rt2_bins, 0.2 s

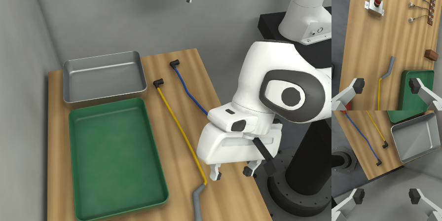R 590 -215 1047, 24 25 -94, 93 -32 15, 80. L 558 310 930, 31 46 -83, 89 17 42, 80. Camera 747 632 1557, -9 -63 -77, -99 17 -2

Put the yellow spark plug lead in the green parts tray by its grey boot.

0 128 128 128 128 128 128 0 137 118 117 151 148 66 0
